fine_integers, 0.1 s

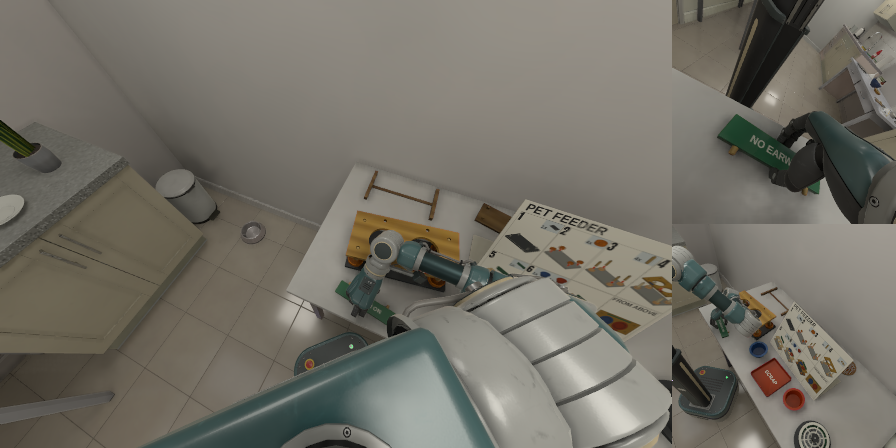R 215 -155 17, 0 0 -100, -60 80 0, 39, tips 15 18 125, 24 72 126, 7 72 125, -10 40 65, -21 40 58. Base. Camera 114 -28 726, 47 -17 -86, -35 -94 0
21547,-15501,1674,9944,-29791,14,3886,1526,1805,12454,2359,7171,12554,668,7211,12527,-985,4044,6482,-2115,3963,5828,0,0,0

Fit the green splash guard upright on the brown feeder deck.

21549,-15497,1666,9944,-29790,13,2315,1595,3312,12177,2260,6390,12350,561,6508,12328,-985,4024,6203,-2105,3959,5589,-12,-5,0
